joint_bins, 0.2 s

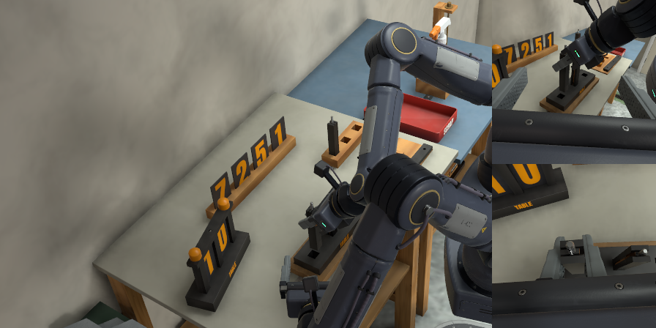R joints -30 69 39 91 81 -83 121, 462 150 149, 69 -15 -71, -21 -98 0, 19. L joints 33 31 -27 99 56 106 28, 373 334 240, 29 -95 -12, -96 -29 0, 110. Torso joints 578. Base. Camera 56 1143 1259, 36 -67 -65, -92 -37 -13

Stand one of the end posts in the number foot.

127 135 124 124 125 129 133 0 128 128 128 128 128 128 128 255 128 128 128 128
